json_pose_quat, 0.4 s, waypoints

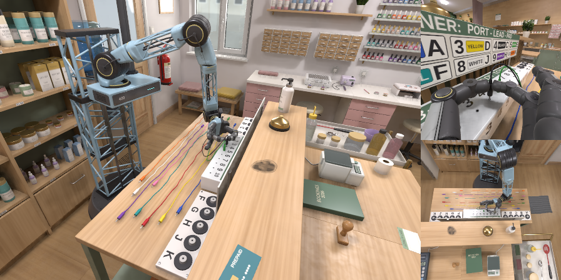R 733 105 113, 77 -63 -3, -63 -77 0, 3, tips 0 -15 158, 30 94 176, 0 12 160, -30 103 173. Camera 1168 -727 682, -46 72 -52, 83 56 4
{"arm": {"position": [0.733, 0.105, 0.113], "rotation": [0.234, 0.677, -0.240, 0.656], "gripper": 0.003, "thumb": [0.000, -0.015, 0.158], "index": [0.030, 0.094, 0.176], "middle": [0.000, 0.012, 0.160], "ring": [-0.030, 0.103, 0.173]}}

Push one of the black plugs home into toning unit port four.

{"arm": {"position": [0.730, 0.108, 0.107], "rotation": [0.237, 0.676, -0.243, 0.654], "gripper": 0.000, "thumb": [0.000, 0.001, 0.148], "index": [0.030, 0.095, 0.176], "middle": [0.000, -0.014, 0.142], "ring": [-0.030, 0.109, 0.169]}}
